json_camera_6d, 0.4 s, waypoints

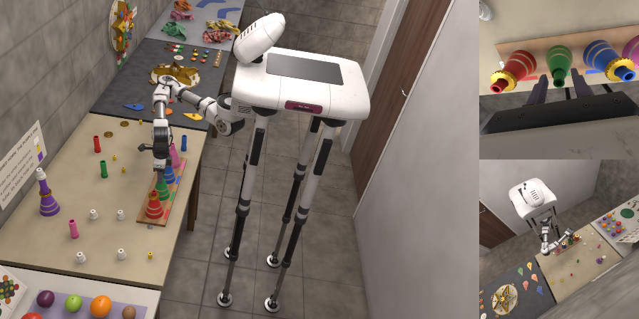R -340 73 1698, -12 77 63, -1 -64 77, 45. Base. Camera 1301, 12 -76 -63
{"arm": {"position": [-0.340, 0.073, 1.698], "rotation": [-0.992, -0.092, -0.083, -0.006, -0.637, 0.771], "gripper": 0.045}, "base": [0.000, 0.000, 0.000]}

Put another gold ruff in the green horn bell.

{"arm": {"position": [-0.345, 0.035, 1.683], "rotation": [-0.992, -0.099, -0.077, 0.004, -0.643, 0.766], "gripper": 0.064}, "base": [0.000, 0.000, 0.000]}
